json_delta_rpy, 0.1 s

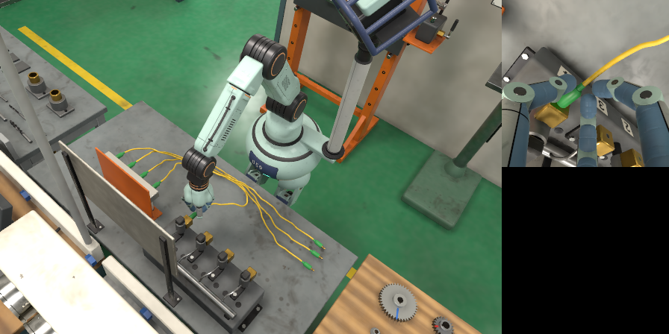R 467 22 978, 1 0 -100, -27 96 -1, 14, tips 0 -19 146, 11 11 144, -7 8 143. Base. Camera 981 515 2117, -53 -33 -78, -63 77 10

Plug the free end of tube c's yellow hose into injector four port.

{"arm": {"position": {"x": -8.0, "y": 5.9, "z": 4.5}, "grip": 0.24, "thumb": {"thumb_x": 0.0, "thumb_y": -2.5, "thumb_z": -0.3}, "index": {"index_x": 3.6, "index_y": 0.2, "index_z": 0.6}, "middle": {"middle_x": -5.4, "middle_y": 1.7, "middle_z": 1.4}}}
